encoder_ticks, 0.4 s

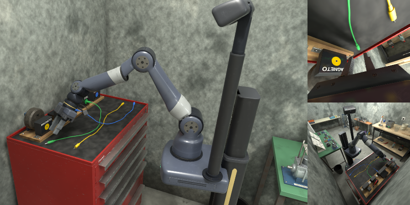R joints -3 46 69 42 45 -74, 680 134 63, 40 49 -78, -78 63 0, 32. Torso joints 538. Base. Camera 118 1097 695, 10 -91 -41, -99 -15 8
2018,2569,2838,2524,2557,1207,32,538,0,0,2048

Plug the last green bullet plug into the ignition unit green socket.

2020,2576,2835,2527,2560,1194,32,538,0,0,2048
